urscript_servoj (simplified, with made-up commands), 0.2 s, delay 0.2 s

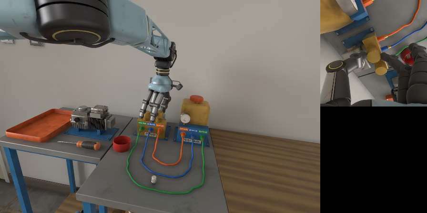R joints 54 82 74 67 -76 78 -162, 843 -330 148, 0 0 -100, -99 12 0, 33, tips 0 -29 175, 30 95 176, 0 27 177, -30 97 176. Torso joints 627. Camera 166 -672 457, 84 42 -35, 48 -88 8
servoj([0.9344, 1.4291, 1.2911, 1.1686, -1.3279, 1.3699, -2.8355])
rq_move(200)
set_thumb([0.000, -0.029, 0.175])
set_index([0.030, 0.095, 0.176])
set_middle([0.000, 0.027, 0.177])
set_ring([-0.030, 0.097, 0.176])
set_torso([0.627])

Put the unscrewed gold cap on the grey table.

servoj([0.9390, 1.3828, 1.3278, 1.1767, -1.3025, 1.4202, -2.8278])
rq_move(225)
set_thumb([0.000, -0.005, 0.166])
set_middle([0.000, -0.010, 0.160])
set_torso([0.626])
